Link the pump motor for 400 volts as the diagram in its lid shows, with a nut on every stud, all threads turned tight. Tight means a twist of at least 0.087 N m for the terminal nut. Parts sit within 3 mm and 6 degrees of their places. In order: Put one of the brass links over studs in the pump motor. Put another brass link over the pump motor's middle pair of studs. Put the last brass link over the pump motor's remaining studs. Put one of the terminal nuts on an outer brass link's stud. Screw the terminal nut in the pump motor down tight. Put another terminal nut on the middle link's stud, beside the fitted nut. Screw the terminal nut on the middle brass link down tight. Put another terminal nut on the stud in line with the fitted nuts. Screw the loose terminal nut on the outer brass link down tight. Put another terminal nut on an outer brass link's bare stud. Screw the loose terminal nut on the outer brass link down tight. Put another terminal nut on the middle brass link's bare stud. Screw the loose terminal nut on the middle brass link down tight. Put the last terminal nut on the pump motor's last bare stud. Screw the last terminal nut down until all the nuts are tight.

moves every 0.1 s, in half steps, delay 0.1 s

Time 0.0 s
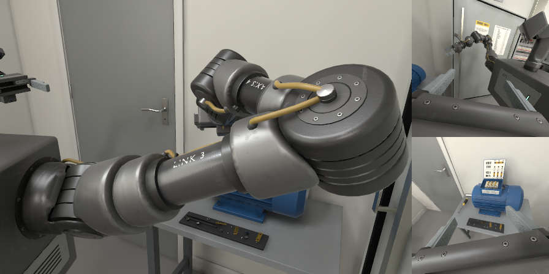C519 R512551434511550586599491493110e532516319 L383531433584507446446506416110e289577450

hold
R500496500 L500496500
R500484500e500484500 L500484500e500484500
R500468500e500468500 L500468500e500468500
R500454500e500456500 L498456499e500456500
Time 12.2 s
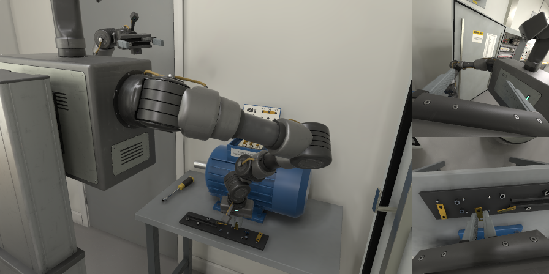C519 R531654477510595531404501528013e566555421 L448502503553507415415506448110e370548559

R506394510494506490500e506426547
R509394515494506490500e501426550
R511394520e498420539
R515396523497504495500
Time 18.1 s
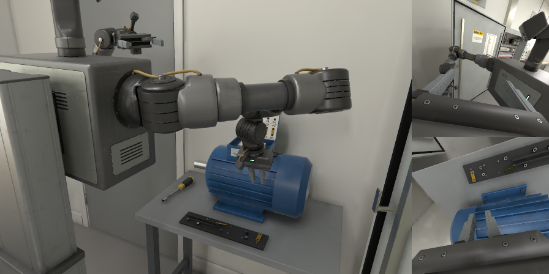C519 R547623472523594525412508548023e570529417 L448502503553507415415506448110e370548559

R501598463508502500500
R502602469510500501500
R505602474515500500500e497572433
R505594481516500500500e492566436
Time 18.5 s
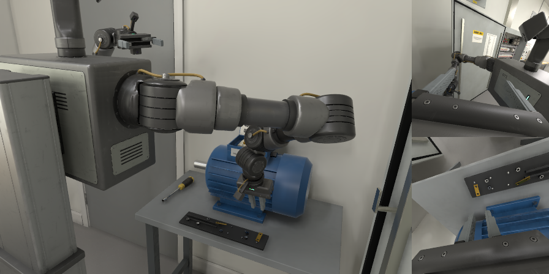C519 R547644465523592531413505549023e570545406 L448502503553507415415506448110e370548559

R506578487516500500500e493550447
R505554495515500500500
R504534499510500501500
R502518501508498500500
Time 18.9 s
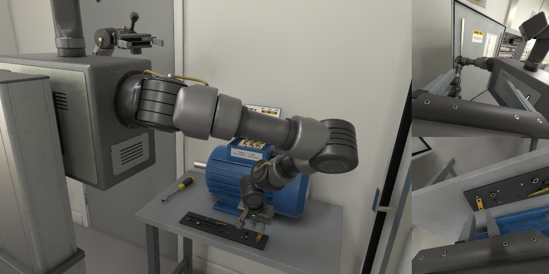C519 R548656463523589538413501550023e569553399 L448502503553507415415506448110e370548559

R499506502504498501500
hold
hold
hold
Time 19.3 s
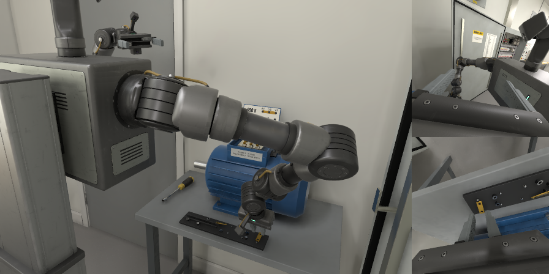C519 R548658463522589540413500549023e569554398 L448502503553507415415506448110e370548559

hold
R502514507
R505528514
R506534516501500498500
R509532515
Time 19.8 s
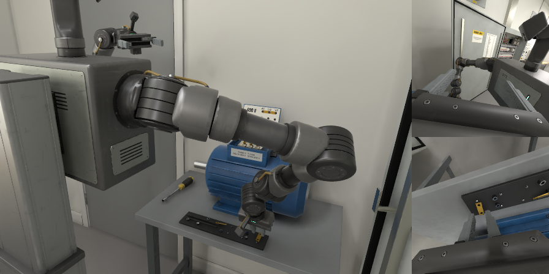C519 R549661465522589540413500549023e568557401 L448502503553507415415506448110e370548559

R507526512
R504518509
R502510507
R501506502
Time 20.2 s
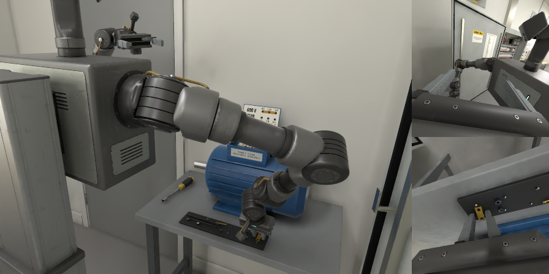C519 R550667468523588540413500549023e567560403 L448502503553507415415506448110e370548559

hold
hold
R501502498500500500487
hold
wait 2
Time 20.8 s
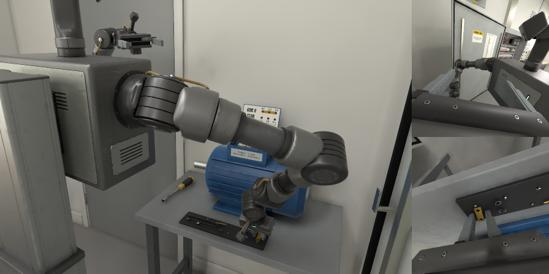C519 R550667468523588541413500549015e567560403 L448502503553507415415506448110e370548559

R500502500500500500496
hold
R500502500500500500496
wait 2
R500482500
R500458500498500499500e510470494
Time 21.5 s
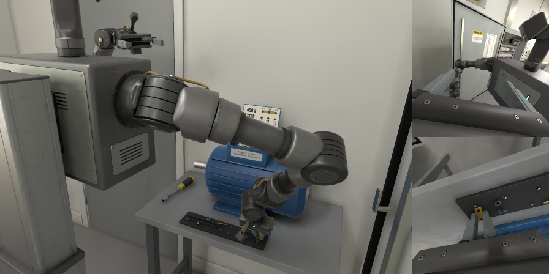C519 R550664468523588541413500549013e567559403 L448502503553507415415506448110e370548559

R497428503494500500500e514452502
R492410508487500501500e518438517
R491396512483500502500e515430537
R490390516481500501500e507426560
